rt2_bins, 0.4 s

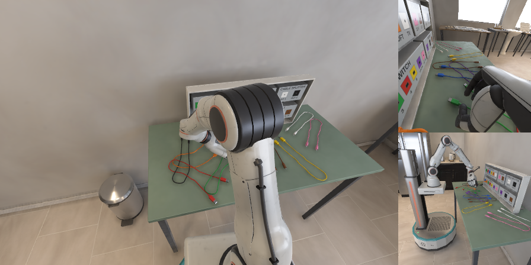R 596 -41 52, 43 -19 -88, -38 -92 1, 13, tips 24 43 155, 25 91 156, 9 62 106, -14 57 94, -30 55 85. Base. Camera 23 149 731, 71 -7 -70, -10 -100 0

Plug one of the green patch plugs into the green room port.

0 137 120 120 128 128 128 231 128 128 128 128 128 128 128 128 128 128 128 128 128 128 128 128 128 128
